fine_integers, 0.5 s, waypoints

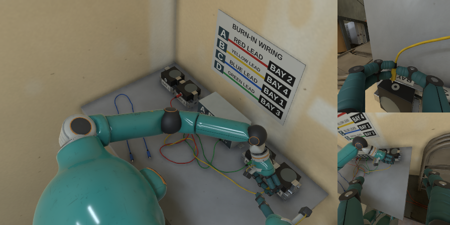R 359 -314 301, 63 38 -68, 25 -93 -28, 126, tips 0 -75 146, 12 74 147, -12 74 147. L 531 -176 54, 0 -48 -88, 7 88 -48, 4, tips 0 13 129, 12 -6 130, -12 -11 130. Base. Camera -119 -468 1148, 40 55 -74, 81 -59 0
35861,-31397,30107,-25804,-1901,-10107,12610,0,-7496,14555,1152,7376,14668,-1151,7376,14668,53110,-17634,5426,1092,30228,-7710,395,0,1259,12868,1151,-632,13015,-1152,-1061,12971,0,0,0

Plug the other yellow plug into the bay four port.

35851,-31380,30124,-25790,-1901,-10111,12610,0,-7487,14560,1151,7360,14675,-1151,7360,14675,53405,-17780,4777,1065,30127,-7750,0,0,-30,12068,1151,367,12400,-1152,24,12371,4,0,0
